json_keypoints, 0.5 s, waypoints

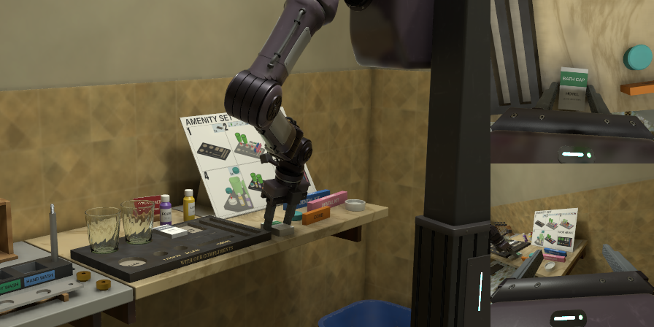R 358 -407 1039, 70 71 -7, 71 -70 -3, 110. L 325 185 822, 29 5 -95, 16 -99 0, 53. Base. Camera -1122 1030 1290, 87 -45 -18, -46 -89 0
{"right": {"points": [273.7, -492.3, 1047.3, 311.8, -361.4, 1041.1, 404.0, -453.0, 1036.7]}, "left": {"points": [289.3, 178.7, 937.0, 330.5, 148.4, 822.4, 318.8, 220.9, 822.5]}, "base": [0.0, 0.0, 0.000]}

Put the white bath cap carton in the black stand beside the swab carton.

{"right": {"points": [273.6, -492.2, 1047.3, 311.7, -361.3, 1041.2, 403.8, -452.8, 1036.8]}, "left": {"points": [289.4, 177.4, 936.9, 329.6, 151.6, 822.1, 319.3, 215.6, 822.4]}, "base": [-0.1, -0.2, 0.000]}
